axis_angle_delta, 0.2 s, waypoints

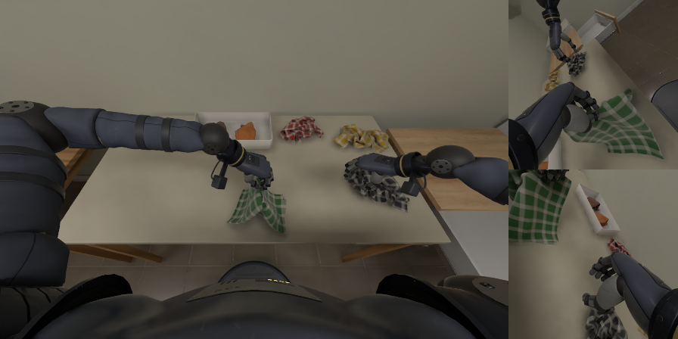R 415 -342 980, 0 -1 -100, 76 65 -1, 40, tips 14 19 124, 21 74 125, 4 75 125, -12 75 122, -28 77 109. L 389 -11 994, 0 0 -100, -2 100 0, 0, tips 16 -46 121, 22 -61 125, 4 -60 125, -13 -56 122, -28 -57 110. Base. Head 0 55. Camera 122 0 1467, 57 0 -82, 0 -100 0

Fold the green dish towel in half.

right position: 0.0 0.0 0.0; gripper: 4.0; thumb: 0.0 0.0 0.0; index: 0.0 0.0 0.0; ring: 0.0 0.0 0.0; little: 0.0 0.0 0.0
left position: 0.4 0.0 2.4; rotation: 0.19 -0.23 0.95 0.4; thumb: 0.4 -2.8 -1.7; index: -0.2 2.1 -0.9; middle: 0.1 1.0 -0.4; ring: 0.0 0.1 0.0; little: 0.0 0.0 0.0
base: 0.0 0.0 0.0
head: -0.1 0.0
